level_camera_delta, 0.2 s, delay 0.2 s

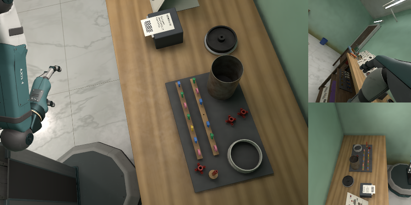R -398 806 373, 5 88 48, 18 -48 86, 96, tips 15 -12 123, 21 106 124, 4 106 125. Base. Camera 945, -8 93 36, 100 8 0

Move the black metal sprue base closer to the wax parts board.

R503501501500500500500 B538501530
